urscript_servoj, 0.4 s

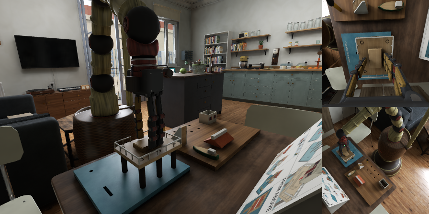R joints 6 26 3 95 0 55 77, 642 -64 876, 0 0 -100, 99 13 0, 58. Torso joints 50. Camera 1006 -272 1062, -79 56 -25, 58 81 -3
servoj([0.1047, 0.4585, 0.0566, 1.6551, -0.0029, 0.9682, 1.3384])
rq_move(144)
set_torso([0.050])

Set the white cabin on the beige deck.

servoj([0.0842, 0.3967, 0.0463, 1.6793, 0.0245, 0.9946, 1.3616])
rq_move(67)
